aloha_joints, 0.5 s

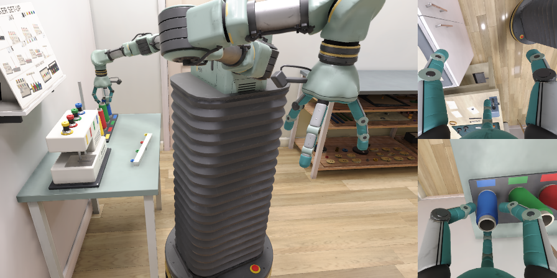R joints 47 73 -63 46 116 -85 -41, 360 -719 106, -1 0 -100, 82 58 -1, 47, tips 0 -32 146, 27 16 146, -27 16 146. L joints 107 24 64 110 24 127 85, 162 585 446, 0 0 -100, 0 -100 0, 142, tips 0 82 147, 71 -41 147, -71 -41 147. Torso joints 406. Base. Camera 577 925 698, -42 -78 -46, -89 46 3
[1.863, 0.418, 1.124, 1.917, 0.415, 2.218, 1.491, 1.00, 0.000, 0.082, 0.147, 0.071, -0.041, 0.147, -0.071, -0.041, 0.147, 0.823, 1.276, -1.101, 0.802, 2.030, -1.484, -0.713, 0.33, 0.000, -0.032, 0.146, 0.027, 0.016, 0.146, -0.027, 0.016, 0.146, 0.406, 0.000, 0.000, 0.000]

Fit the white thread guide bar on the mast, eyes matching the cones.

[1.864, 0.419, 1.124, 1.917, 0.415, 2.218, 1.491, 1.00, 0.000, 0.082, 0.147, 0.071, -0.041, 0.147, -0.071, -0.041, 0.147, 0.880, 1.352, -1.087, 0.924, 2.045, -1.592, -0.622, 0.34, 0.000, -0.032, 0.146, 0.028, 0.016, 0.146, -0.027, 0.016, 0.146, 0.407, 0.000, 0.000, 0.000]
